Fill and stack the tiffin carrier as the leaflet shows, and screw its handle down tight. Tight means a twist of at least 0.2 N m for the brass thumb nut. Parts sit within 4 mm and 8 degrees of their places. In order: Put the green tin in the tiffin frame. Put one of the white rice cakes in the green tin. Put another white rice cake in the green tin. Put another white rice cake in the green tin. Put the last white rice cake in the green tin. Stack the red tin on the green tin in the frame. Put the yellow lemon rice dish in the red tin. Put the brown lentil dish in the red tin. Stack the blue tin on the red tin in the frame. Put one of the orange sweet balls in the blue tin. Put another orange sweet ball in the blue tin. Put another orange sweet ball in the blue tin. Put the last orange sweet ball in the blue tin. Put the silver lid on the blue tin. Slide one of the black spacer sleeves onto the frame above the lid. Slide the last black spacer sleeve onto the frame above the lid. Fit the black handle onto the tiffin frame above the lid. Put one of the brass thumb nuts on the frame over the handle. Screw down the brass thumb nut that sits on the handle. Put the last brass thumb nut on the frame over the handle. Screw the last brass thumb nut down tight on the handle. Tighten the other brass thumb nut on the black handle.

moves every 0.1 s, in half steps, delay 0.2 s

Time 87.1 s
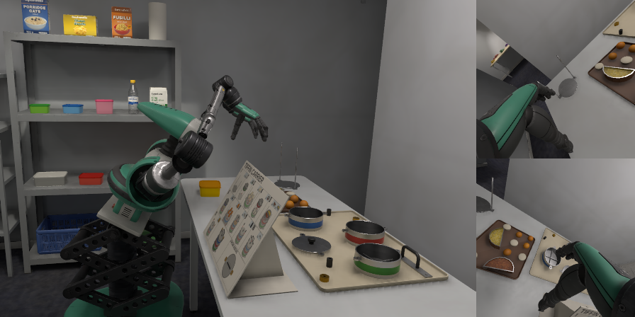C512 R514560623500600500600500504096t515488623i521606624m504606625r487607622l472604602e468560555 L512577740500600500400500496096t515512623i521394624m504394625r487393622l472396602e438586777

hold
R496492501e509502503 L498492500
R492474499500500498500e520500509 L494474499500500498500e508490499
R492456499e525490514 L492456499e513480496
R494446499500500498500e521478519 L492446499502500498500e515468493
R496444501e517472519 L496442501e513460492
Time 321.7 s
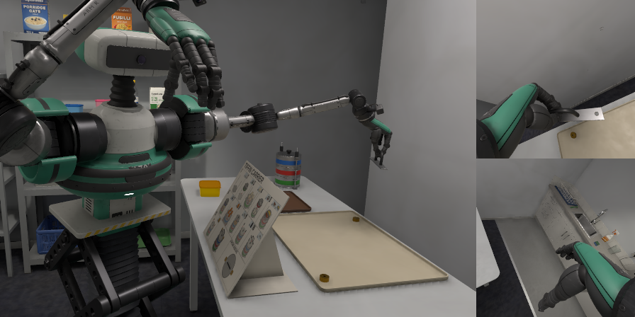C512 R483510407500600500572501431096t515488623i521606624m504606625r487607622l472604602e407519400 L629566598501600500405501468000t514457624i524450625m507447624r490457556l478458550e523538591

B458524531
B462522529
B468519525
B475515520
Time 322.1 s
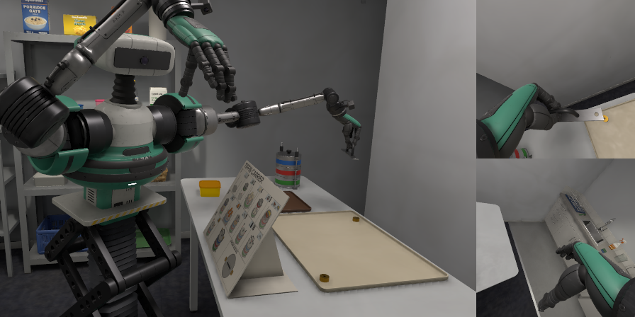C512 R486509438500600500579500438096t515488623i521606624m504606625r487607622l472604602e412519424 L612566642501600499409501459000t514457624i524449626m507447624r490457556l478458550e506538626

B483510513
B492505506
B496504504
B493509508
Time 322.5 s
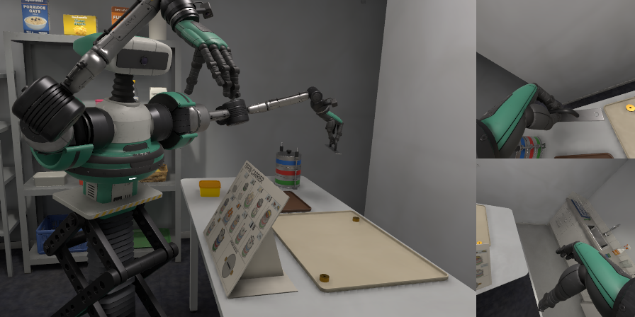C512 R487509449500600500581500442096t515488623i521606624m504606625r487607622l472604602e414519432 L604566659501600499411501455000t514457624i524449626m507447624r490457556l478458550e500538638

B487517514
B482524519
B478528523
B475532527
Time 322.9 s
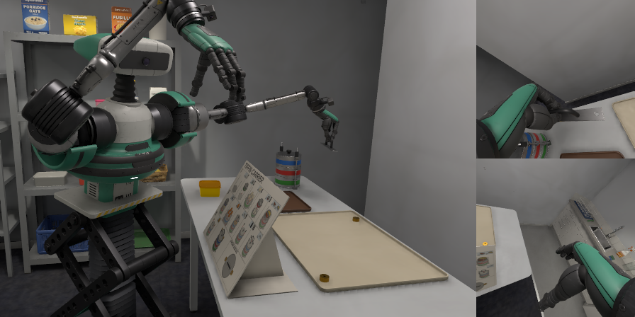C512 R490510456500600501583501444096t515488623i521606624m504606625r487607622l472604602e416519437 L601565669501600500412501452000t514457624i524449626m507447624r490457556l478458550e497538645

B473534529
B473534529
B474533529
B475532527
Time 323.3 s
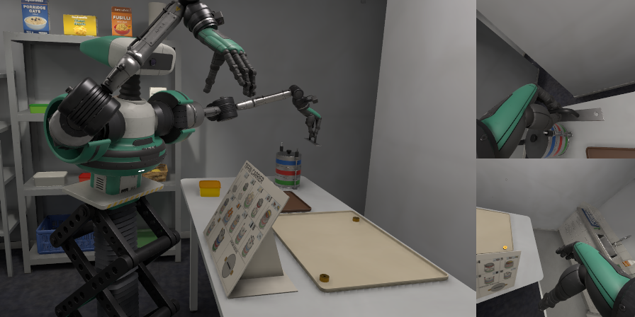C512 R496509482500600500587500451096t515488623i521606624m504606625r487607622l472604602e424519455 L589566703501600500416501445000t514457624i524449626m507447624r490457556l478458550e488538669

B478528523
B482523519
B487516514
B493509508
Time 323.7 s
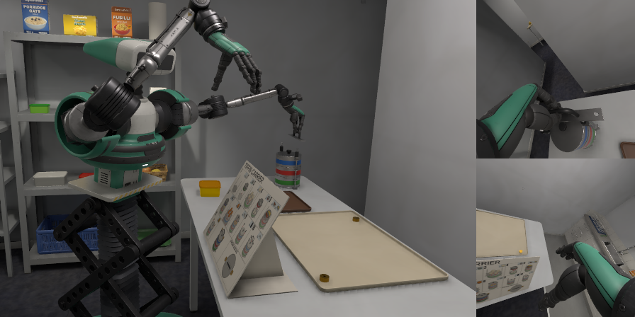C512 R500509508500600500591500458096t515488623i521606624m504606625r487607622l472604602e431519477 L575566736501600499421501439000t514457624i524449626m507447624r490457556l478458550e475538696

hold
hold
hold
hold
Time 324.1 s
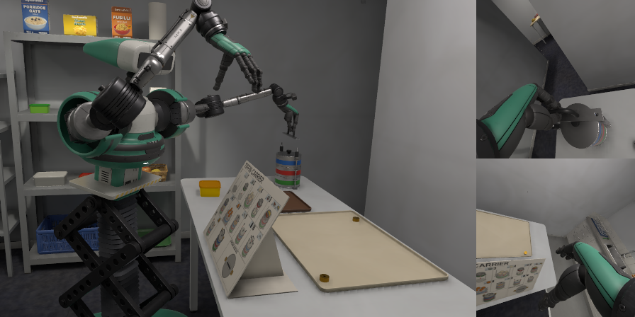C512 R500509512500600500591500460096t515488623i521606624m504606625r487607622l472604602e432519480 L572566740501600500422501438000t514457624i524449626m507447624r490457556l478458550e473538700

hold
hold
hold
hold
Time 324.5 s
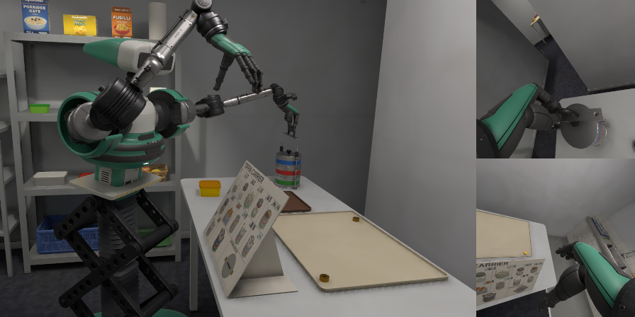C512 R500509512500600500591500460096t515488623i521606624m504606625r487607622l472604602e432519480 L572566741501600500422501438000t514457624i524449626m507447624r490457556l478458550e473538700

L503480506
L509466515500496500500
L518482525496486499500
L524508533493480497500
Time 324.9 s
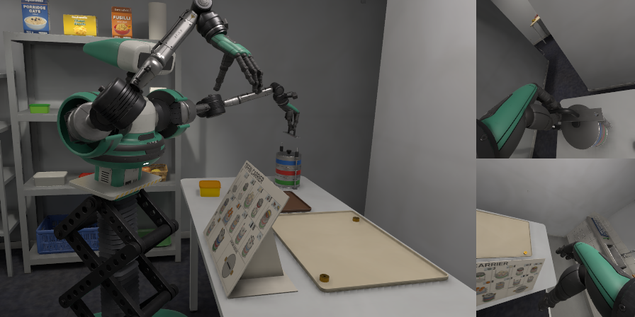C512 R501509511500600500591500460096t515488623i521606624m504606625r487607622l472604602e432519480 L573563741501600500422501437000t514457624i524449626m507447624r490457556l478458550e474537699

L521528527496482499500
L513536518
L506534509500496500500
L501526506
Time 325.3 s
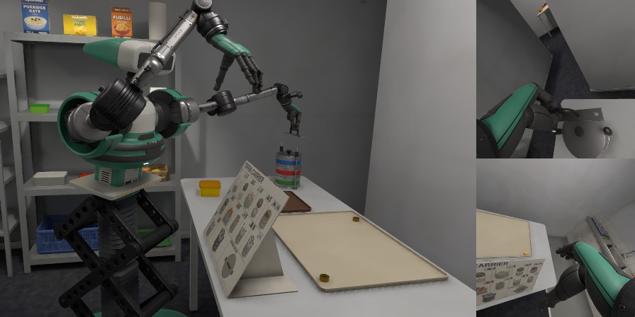C512 R501509511500600500591500460096t515488623i521606624m504606625r487607622l472604602e432519480 L577567747502600496430499429000t514457624i524449626m507447624r490457556l478458550e489532686

hold
L500502500
hold
hold
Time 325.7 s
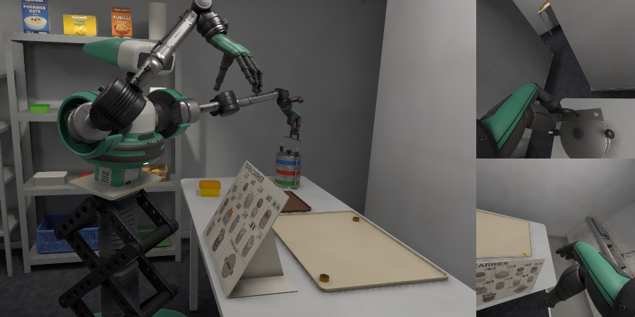C512 R501509511500600500591500460096t515488623i521606624m504606625r487607622l472604602e432519480 L578571748502600496430499428000t514457624i524449626m507447624r490457556l478458550e490533685

hold
hold
L498498502
hold
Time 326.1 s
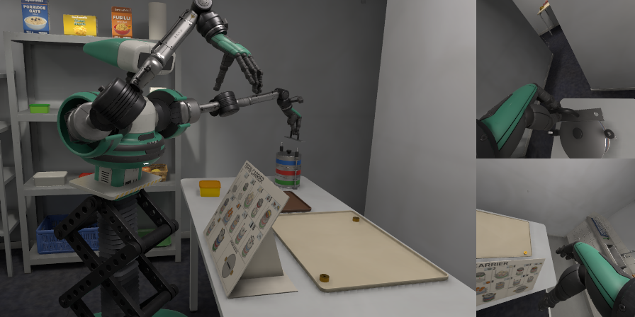C512 R501509511500600500591500460096t515488623i521606624m504606625r487607622l472604602e432519480 L578571748502600496430499428000t514457624i524449626m507447624r490457556l478458550e490533685

hold
hold
L492502491
L481506483500498500500
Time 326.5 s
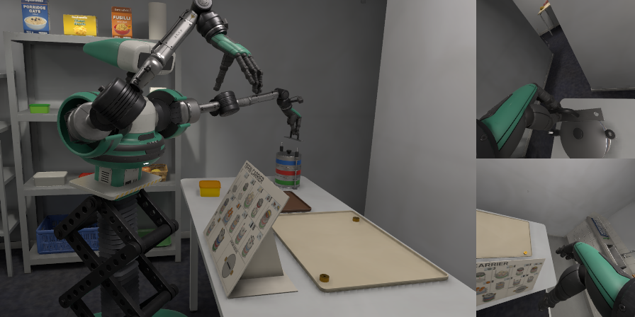C512 R501509511500600500591500460096t515488623i521606624m504606625r487607622l472604602e432519480 L578571748502600496431499428000t514457624i524449626m507447624r490457556l478458550e490533685

L472508480t503492497i498508497
L474508478500498498500
L480510477
L485512482
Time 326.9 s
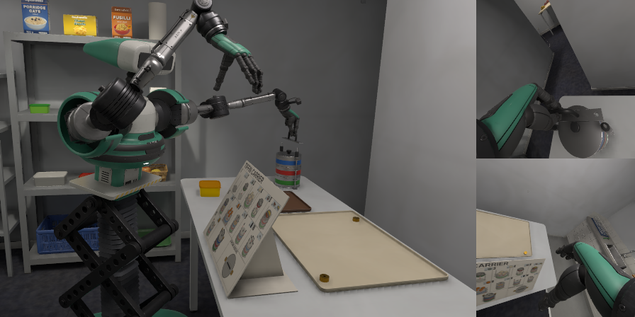C512 R500509511500600500591500460096t515488623i521606624m504606625r487607622l472604602e432519480 L573573744503600497431500427000t514458624i524450625m507448624r490457556l478458550e476539698

L490510489
L493506495
L498500498498500500500
hold
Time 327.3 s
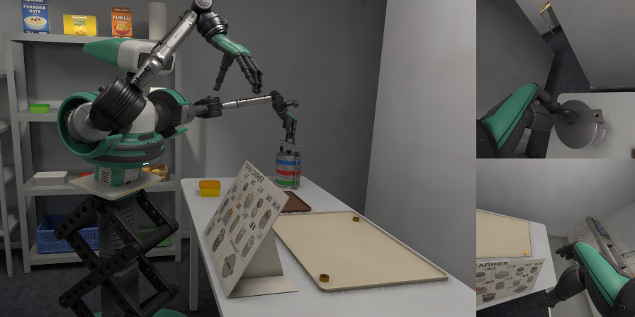C512 R501509511500600500591500460096t515488623i521606624m504606625r487607622l472604602e432519480 L571576741503600497432500427000t514458624i524450625m507448624r490457556l478458550e471539701

hold
L500500498502498502500
L500504500507498503500
L502508500
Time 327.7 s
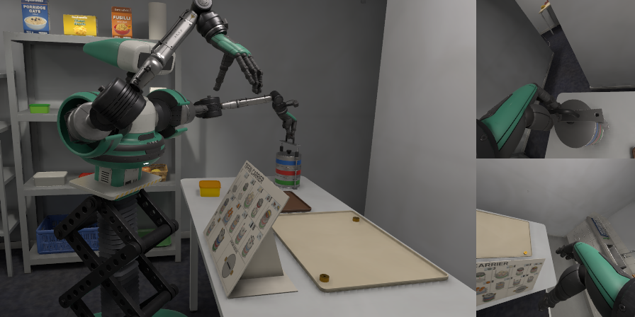C512 R501509511500600500591500460096t515488623i521606624m504606625r487607622l472604602e432519480 L571576741503600496432499427000t514458624i524450625m507448624r490457556l478458550e471539701

L500510500
L500510498
L498508500
L500504500
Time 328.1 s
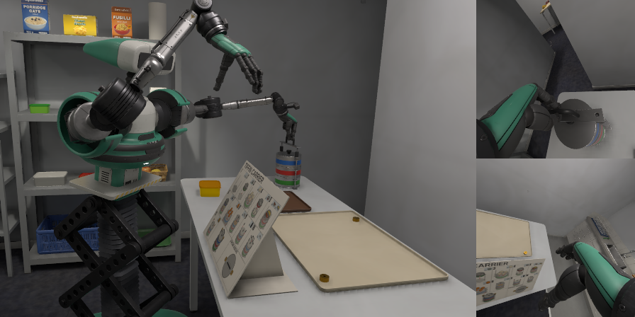C512 R501509511500600500591500460096t515488623i521606624m504606625r487607622l472604602e432519480 L571578741502600499432500426000t514458624i524450625m507448624r490457556l478458550e472539701

hold
hold
hold
L498508500
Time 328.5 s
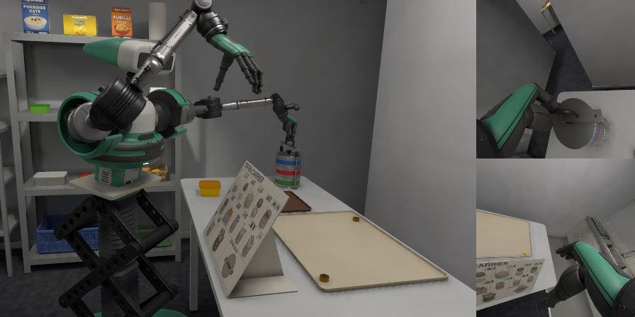C512 R501509511500600500591500460096t515488623i521606624m504606625r487607622l472604602e432519480 L571579741502600499432500426000t514458624i524450625m507448624r490457556l478458550e471539701

L498516500
L498518500
L498514502t502493498i498505498
Lt501498500i499502500m500501500
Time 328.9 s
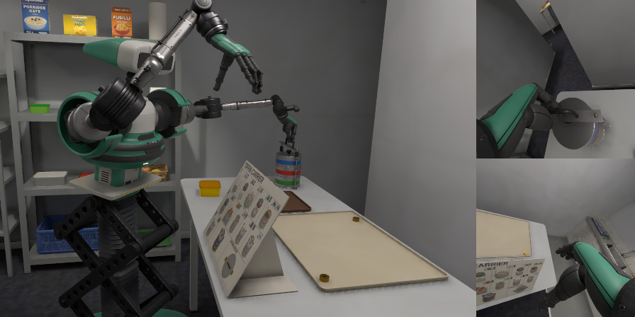C512 R501509511500600500591500460096t515488623i521606624m504606625r487607622l472604602e432519480 L571581741501600499432500427000t515458624i524450625m507448624r490457556l478458550e471540701

Lt500501500i500499500m500499500
Lt500501500i500499500m500498500
Lt500501500i500498500m500497500
Lt500502500i500498500m500497500
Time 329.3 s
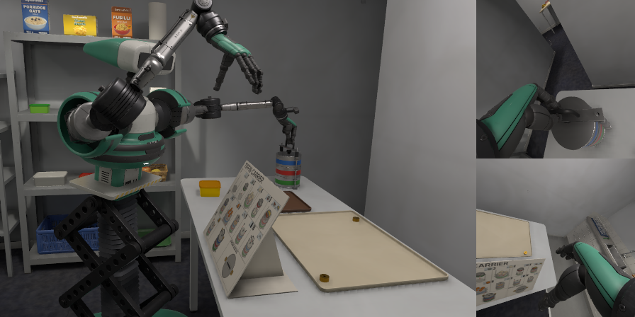C512 R501509511500600500591500460096t515488623i521606624m504606625r487607622l472604602e432519480 L571583741502600499432500426000t514459624i524449626m507447624r490457556l478458550e471540701

Lt500506499i501492500m500494500r500501501l500501501
Lt501512500i500489500m500487501r500501502l501503503
Lt501514500i500488499m500486501r500502506l500501504
Li499489500m500492501r500501504l501501503
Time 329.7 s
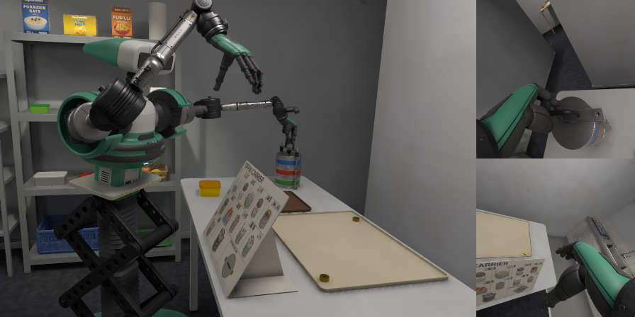C512 R501509511500600500591500460096t515488623i521606624m504606625r487607622l472604602e432519480 L571582741502600499432500426006t514463624i525444625m507441624r490458556l478459551e471540701

Lr500501507l501500505
hold
L500494500r500501503l500500504
L500476500r500500501
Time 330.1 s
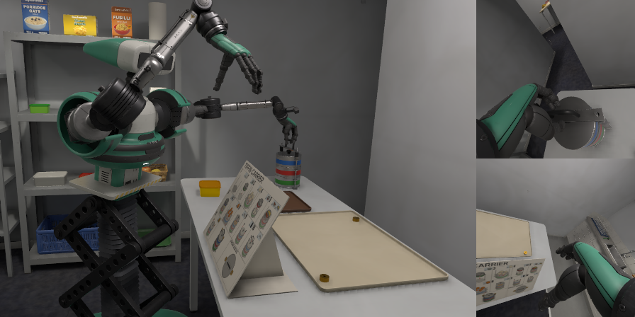C512 R501509511500600500591500460096t515488623i521606624m504606625r487607622l472604602e432519480 L571582741502600499432500426030t515475624i524431625m507431625r490459564l479461557e471540701

L500452498r500500501
L500430498
L500416500
L500410500
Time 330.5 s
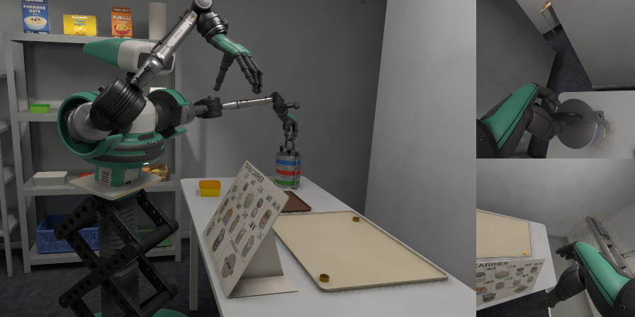C512 R501509511500600500591500460096t515488623i521606624m504606625r487607622l472604602e432519480 L571573741502600499432500426030t515476624i524431625m507431625r490460566l478461560e472539700

L500408500
L500414498
L500424498
L500438500
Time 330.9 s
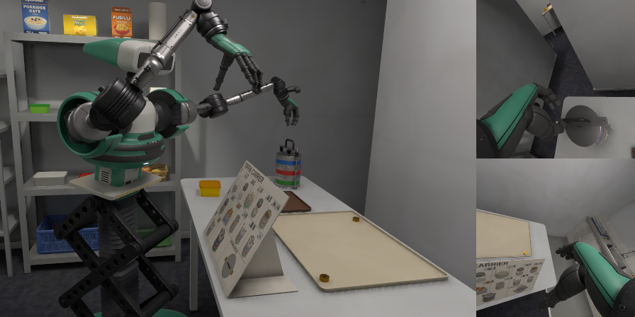C512 R501509511500600500591500460096t515488623i521606624m504606625r487607622l472604602e432519480 L571556741502600499432500426030t515476624i524431625m507431625r490460566l478461560e477536697

L500448500
L500460500
L500470500
L500484500
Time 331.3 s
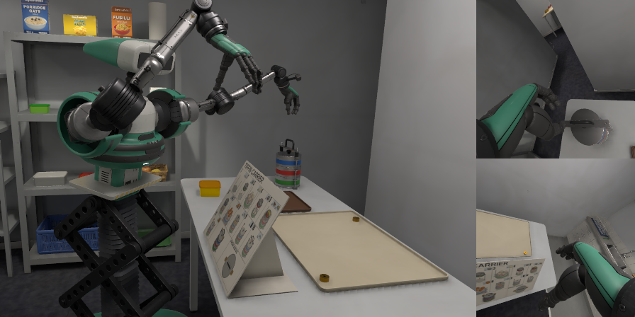C512 R501509511500600500591500460096t515488623i521606624m504606625r487607622l472604602e432519480 L571542741502600499432500426030t515476624i524431625m507431625r490460566l478461560e484529690

L500494500
hold
hold
R500504500 L500504500
R502518498e504516497 L502516498e506520499
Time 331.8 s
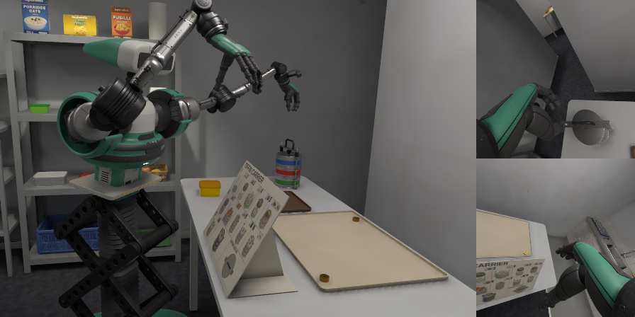C512 R501509511500600500591500460096t515488623i521606624m504606625r487607622l472604602e432519480 L571540742502600499432501426030t515476624i524431625m507431625r490460566l478461560e485527689

R504534497e505532493 L502532498e512544496
R506550497500500502500e509546490 L504548497500500502500e517566495
R506554499e506548489 L506554497e514574500
R502560500e504550485 L502560500e511578504
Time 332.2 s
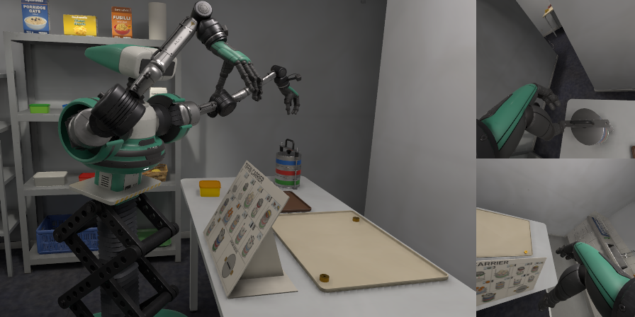C512 R501517511499600500591501460096t515488623i521606624m504606625r487607622l472604602e433525479 L572547741501600499432500426030t515476624i524431625m507431625r490460566l478461560e487536689

R498556500e502548486 L496556501e509574503
R496546501e504542487 L496546501e512566500
R498542500e507538491 L498540500e513560496
R498540500e505538491 L498540500e515562495
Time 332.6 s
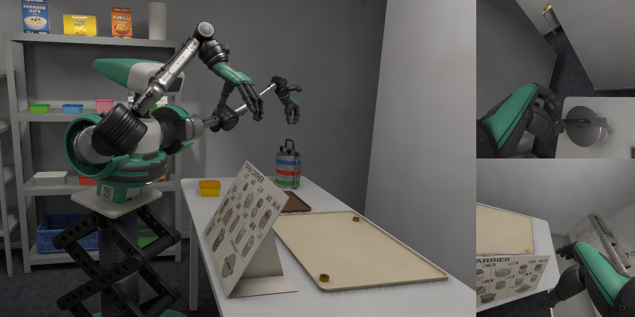C512 R502528511499600500591501460096t515488623i521606624m504606625r487607622l472604602e433534476 L572558741501600499432500426030t515476624i524431625m507431625r490460566l478461560e489548689

R496532501e505534493 L498536500e519558493
R494518501e506526497 L496522501e520544487
R492502503 L496504501500500498500e514524487
R494496503500500498500 L496494501
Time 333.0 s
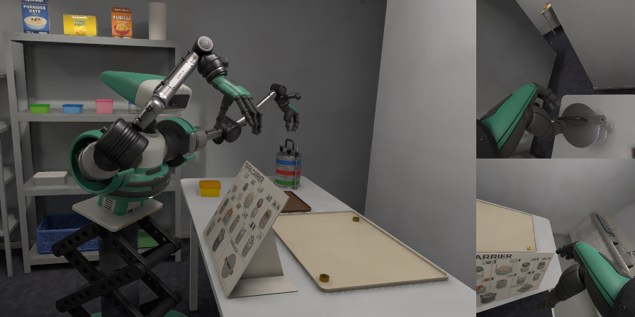C512 R501536511499600500591501460096t515488623i521606624m504606625r487607622l472604602e434542474 L572566741501600499432500426030t515476624i524431625m507431625r490460566l478461560e492561688

hold
hold
hold
hold
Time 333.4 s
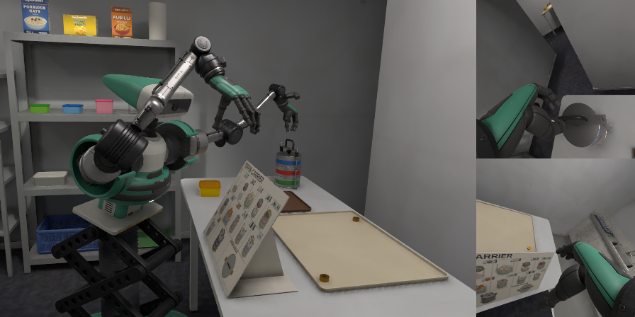C512 R500535511500600500591500460096t515488623i521606624m504606625r487607622l472604602e434543474 L571566742502600499432501426030t515476624i524431625m507431625r490460566l478461560e494564687

B504501500
L498500500 B512501500
R502500500 B520502500
B526502501
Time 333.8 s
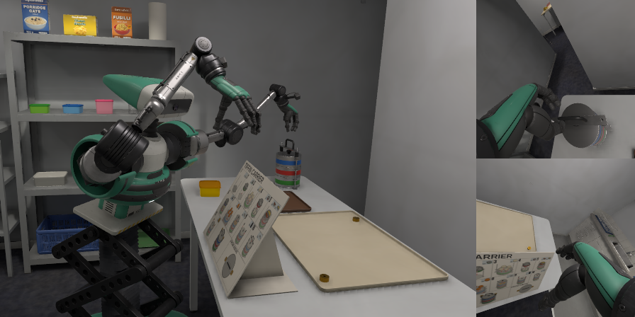C512 R501535511500600500591500460096t515488623i521606624m504606625r487607622l472604602e435543474 L572566741502600499432501426030t515476624i524431625m507431625r490460566l478461560e494564687

B531503501
B534503500
B534503500
B531502501
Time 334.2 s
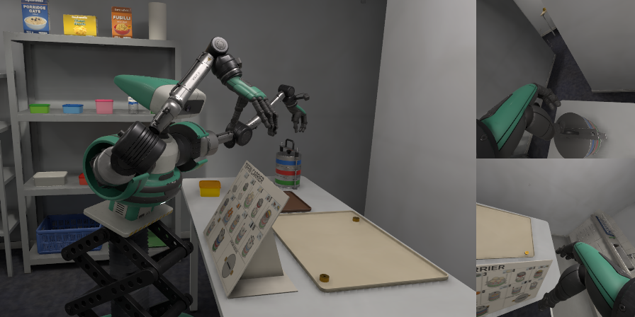C512 R513535507500600500592500460096t515488623i521606624m504606625r487607622l472604602e445543471 L583566738502600499433501426030t515476624i524431625m507431625r490460566l478461560e504564684

B527502501
B522502500
B514501500
hold
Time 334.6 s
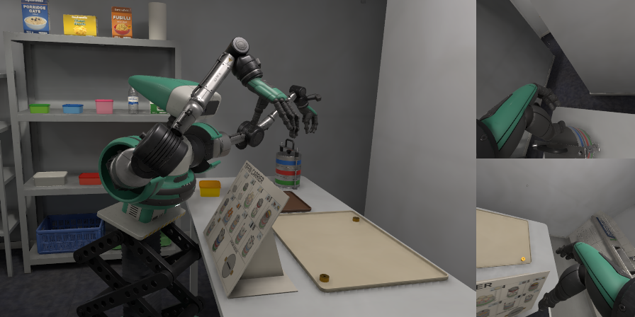C512 R525536503500600500592500460096t515488623i521606624m504606625r487607622l472604602e458543466 L595566734502600499433501426030t515476624i524431625m507431625r490460566l478461560e517564679

hold
hold
hold
hold
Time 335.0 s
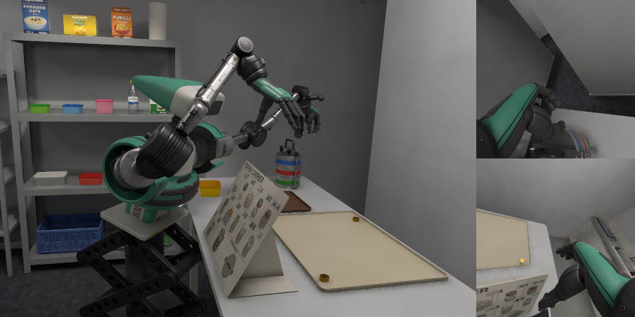C512 R527535503500600500592500460096t515488623i521606624m504606625r487607622l472604602e461543465 L597566733502600499433501426030t515476624i524431625m507431625r490460566l478461560e520564678

hold
hold
hold
hold
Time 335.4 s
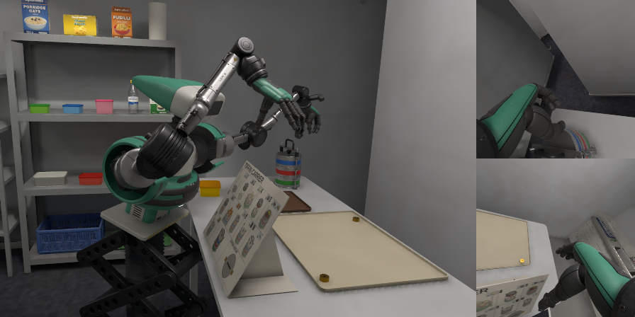C512 R528536502500600500592500460096t515488623i521606624m504606625r487607622l472604602e461543465 L597566733502600499433501426030t515476624i524431625m507431625r490460566l478461560e520564678

hold
hold
hold
Le491498508
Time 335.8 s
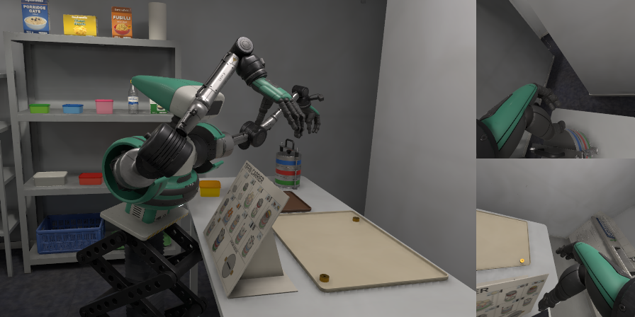C512 R527535503500600500592500460096t515488623i521606624m504606625r487607622l472604602e461543465 L597566733502600499433501426030t515476624i524431625m507431625r490460566l478461560e520564678

Le488492514
hold
hold
hold
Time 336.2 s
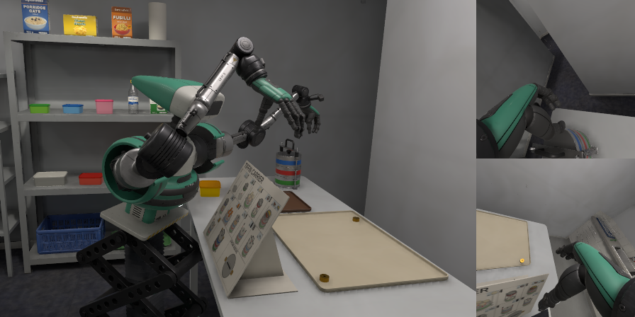C512 R527536503500600500592500460096t515488623i521606624m504606625r487607622l472604602e461543465 L597566733502600499433501426030t515476624i524431625m507431625r490460566l478461560e518564679

L495496472
L490492441
L487498413e446520541
L486508391
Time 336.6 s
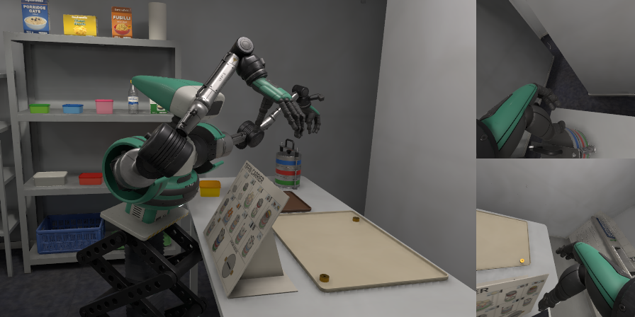C512 R527536503500600500592500460096t515488623i521606624m504606625r487607622l472604602e461543465 L596566727502600499433501426030t515476624i524431625m507431625r490460566l478461560e515566682

L483518377
L483522373498502500500t500503500i500497500m500497500
L483524377498514500500t500504500i500496500m500496500
L482524381496530503500
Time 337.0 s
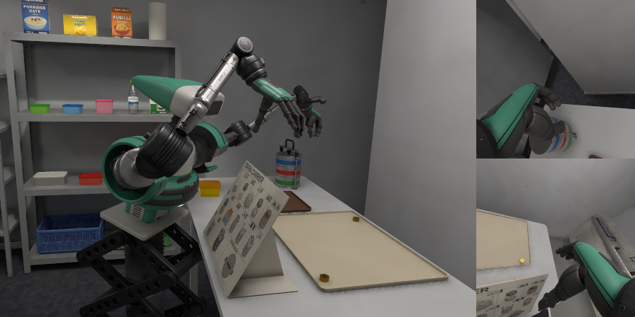C512 R527535503500600500592500460096t515488623i521606624m504606625r487607622l472604602e461543465 L593568706502600500433501426031t515476624i524431625m507431625r490460566l478461560e504566689

L482524381496546503500
L484526379498558500500
L483526375498560500500
L483526373498556500500
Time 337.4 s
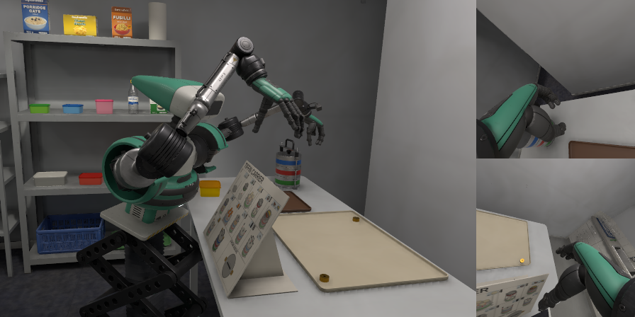C512 R527536503500600500592500460096t515488623i521606624m504606625r487607622l472604602e461543465 L590574681501600499416501445038t515480624i524427625m507427625r490460566l478461560e495562693

L485528373498552500500
L484528371498548500500
L484528371498544500500
L485528373498542500500
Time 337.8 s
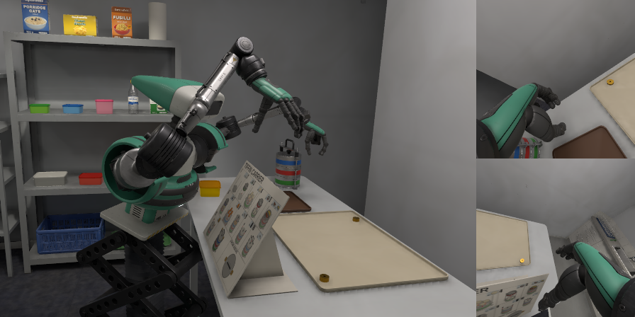C512 R527535502500600500592500460096t515488623i521606624m504606625r487607622l472604602e461543465 L586580654501600499402501482038t515480624i524427625m507427625r490460566l478461560e493561694

L485528373498540500500
L483528373498536500500
L483530375498534500500
L485530375500532500500e568540460
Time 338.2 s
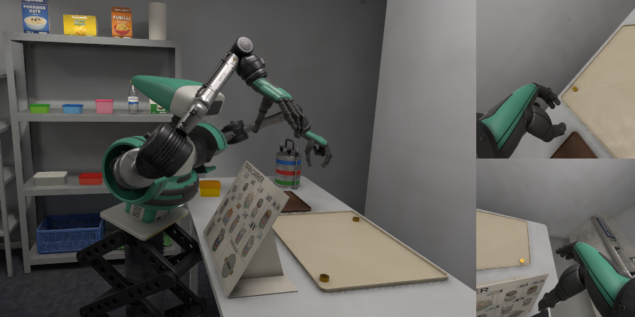C512 R527535503500600500592500460096t515488623i521606624m504606625r487607622l472604602e461543465 L582586627500600499401500511038t515480624i524427625m507427625r490460566l478461560e501565691

L485530375500534500500
L483528375500534500500
L483532375498536500500
L485530375498538498500
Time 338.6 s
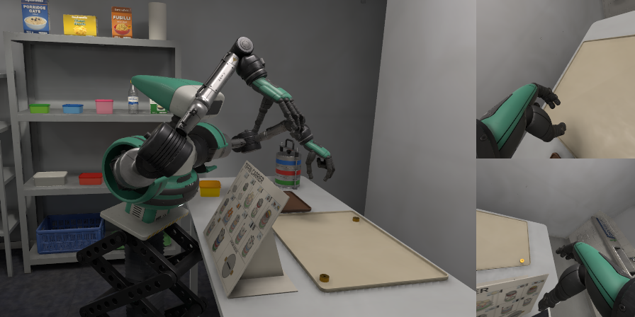C512 R527535503500600500592500460096t515488623i521606624m504606625r487607622l472604602e461543465 L578592600500600499407500536038t515480624i524427625m507427625r490460566l478461560e516574682

L485530377500542498500
L483532377500544500500e548528425
L483532377498546500500e543522420
L483532377498550498500
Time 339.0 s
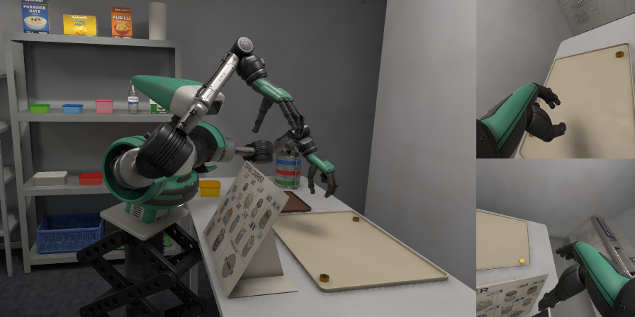C512 R527536503500600500592500460096t515488623i521606624m504606625r487607622l472604602e461543465 L574600570499600499424500565038t515480624i524427625m507427625r490460566l478461560e532584662

L483534377498554498500
L485534377498556498500
L486534379498548498500
L486536381498536498500
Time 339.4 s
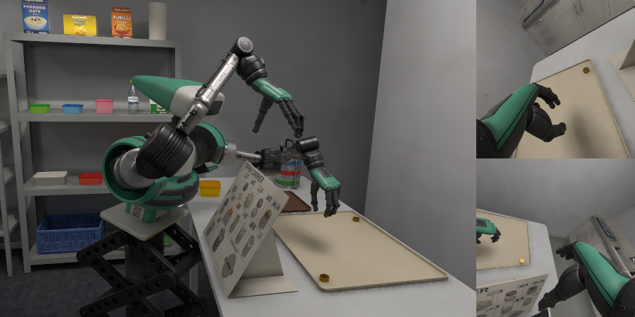C512 R527535503500600500592500460096t515488623i521606624m504606625r487607622l472604602e461543465 L571606547499600499449500586038t515480624i524427625m507427625r490460566l478461560e538588648

L484538381498518500500e506506402
L484540383e500502403
L488540392498500498500
L490542406
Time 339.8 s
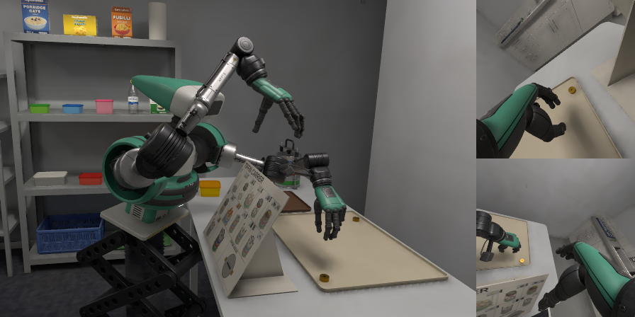C512 R527535502500600500592500460096t515488623i521606624m504606625r487607622l472604602e461543465 L566615518499600499470500595038t515480624i524427625m507427625r490460566l478461560e541590620

L491540424
L495540444
L499538468
L500534488
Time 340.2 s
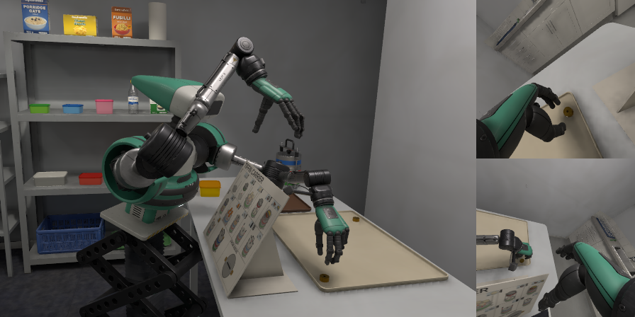C512 R527536502500600500592500460096t515488623i521606624m504606625r487607622l472604602e461543465 L564623502499600499470501595038t515480624i524427625m507427625r490460566l478461560e538592607

L502522500
hold
hold
hold
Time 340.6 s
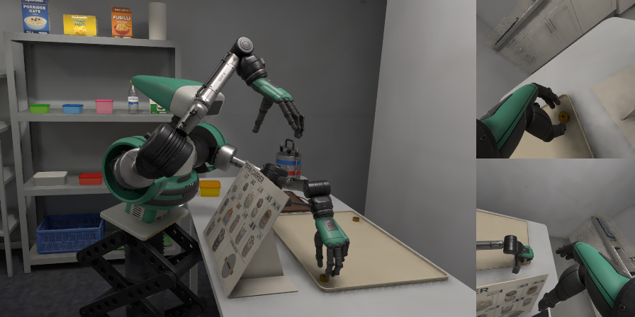C512 R527536502500600500592500460096t515488623i521606624m504606625r487607622l472604602e461543465 L564629499499600498469501595038t515480624i524427625m507427625r490460566l478461560e536594604

L500500500
L500504500
L498508500
L498510500
L500510500
